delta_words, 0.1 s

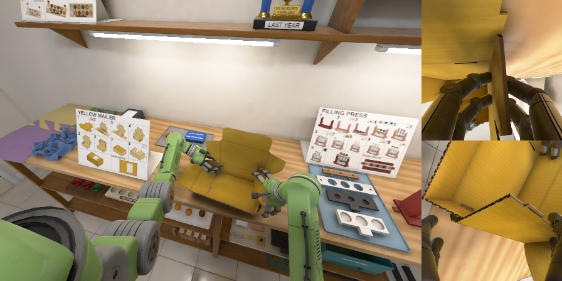R 209 587 341, -10 87 48, -17 -49 85, 126, tips 18 -81 142, 18 83 141, -18 90 138, -18 -81 142. L 45 637 514, 84 49 -22, 31 -10 95, 0, tips 18 7 145, 18 -5 145, -18 -4 145, -18 8 146. Base. Camera 681, 0 66 75, 100 0 0

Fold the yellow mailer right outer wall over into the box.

R left 9 down 3 near 11 tipnear 3 cw 8t500500500i500494504m500491504r500500500 L right 1 down 1 tipaway 0 open 1t500476485i500539470m500538470r500458469
